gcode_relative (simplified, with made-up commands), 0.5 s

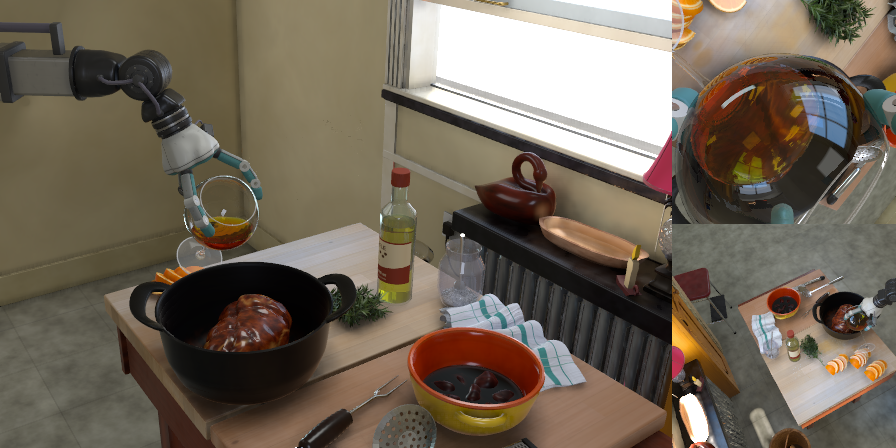R 749 89 271, 45 1 -89, 76 -52 38, 112, tips 0 -67 147, 55 30 147, -55 30 147. Camera 1131 -999 780, -16 89 -42, 98 18 1

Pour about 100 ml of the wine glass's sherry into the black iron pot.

G91 G1 X11.6 Y-40.1 Z-11.0 A12.8 B12.2 C1.3 S97.8
